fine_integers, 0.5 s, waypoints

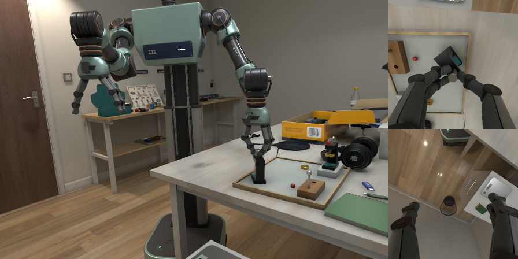R 614 -86 1037, 0 0 -100, 0 100 0, 126, tips 0 -75 146, 12 74 147, -12 74 147. L 452 376 861, 0 1 -100, -53 -85 -1, 11, tips 0 16 145, 12 -12 146, -12 -13 146. Base. Camera 1317 338 1108, -96 -19 -19, -18 98 -6
61414,-8575,103731,-1,-31396,17,12610,0,-7489,14559,1151,7362,14674,-1152,7363,14674,45177,37636,86110,-30101,8573,15,1116,0,1581,14482,1152,-1174,14555,-1151,-1316,14615,0,0,0

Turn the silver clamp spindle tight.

61490,-8536,103710,-4,-31404,11,12610,0,-7487,14559,1152,7360,14675,-1151,7360,14675,45268,37691,85993,-30100,8576,14,4422,0,3117,14498,1152,-2975,14655,-1152,-2887,14614,1,-3,0
